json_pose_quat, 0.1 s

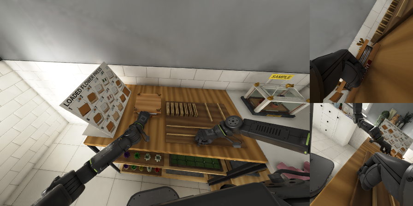R 315 -292 830, -12 23 -97, 25 95 19, 0, tips 18 37 67, 14 41 105, 5 36 63, -9 34 55, -19 33 50. L 548 -32 836, 65 -10 -75, -58 58 -57, 0, tips 17 -37 68, 15 -38 104, 6 -36 62, -9 -34 56, -19 -33 51. Base. Head -10 46. Camera 129 -14 1394, 69 -12 -72, -17 -99 0
{"right": {"position": [0.315, -0.292, 0.830], "rotation": [0.073, -0.121, -0.984, -0.108], "gripper": 0.000, "thumb": [0.018, 0.037, 0.067], "index": [0.014, 0.041, 0.105], "middle": [0.005, 0.036, 0.063], "ring": [-0.009, 0.034, 0.055], "little": [-0.019, 0.033, 0.050]}, "left": {"position": [0.548, -0.032, 0.836], "rotation": [0.289, -0.411, 0.841, -0.199], "gripper": 0.000, "thumb": [0.017, -0.037, 0.068], "index": [0.015, -0.038, 0.104], "middle": [0.006, -0.036, 0.062], "ring": [-0.009, -0.034, 0.056], "little": [-0.019, -0.033, 0.051]}, "base": [0.000, 0.000, 0.000], "head": [-0.171, 0.798]}

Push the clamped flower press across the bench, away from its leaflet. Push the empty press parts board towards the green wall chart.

{"right": {"position": [0.334, -0.302, 0.830], "rotation": [0.072, -0.123, -0.984, -0.107], "thumb": [0.018, 0.038, 0.067], "index": [0.014, 0.040, 0.104], "middle": [0.005, 0.037, 0.063]}, "left": {"position": [0.576, -0.040, 0.834], "rotation": [0.287, -0.412, 0.842, -0.197], "gripper": 0.001, "index": [0.014, -0.042, 0.106], "middle": [0.006, -0.038, 0.064]}}
